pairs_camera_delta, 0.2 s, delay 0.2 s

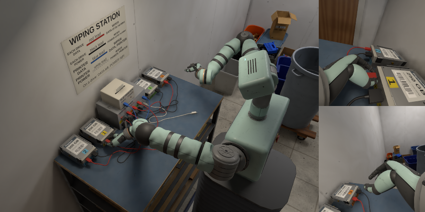R 161 -213 1467, -70 0 71, 57 -59 57, 7, tips 13 25 104, 13 54 105, 5 36 62. L -273 179 1347, -76 5 64, 39 -76 52, 5, tips 8 -28 103, 13 -53 106, 5 -38 52. Base. Camera 1132, 0 -70 -71

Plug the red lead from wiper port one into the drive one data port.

R: position x=-1 y=+0 z=+1 grip=+1 thumb thumb_x=+0 thumb_y=+0 thumb_z=+0 index index_x=+0 index_y=+0 index_z=+0 middle middle_x=+0 middle_y=+0 middle_z=+0 | L: position x=+8 y=+6 z=-3 rotation rx=-3.8 ry=+2.0 rz=+5.0 grip=+12 thumb thumb_x=+3 thumb_y=+11 thumb_z=+1 index index_x=-1 index_y=-9 index_z=+0 middle middle_x=+0 middle_y=+0 middle_z=+2 | base forward=+0 left=+0 turn_left=+0.0
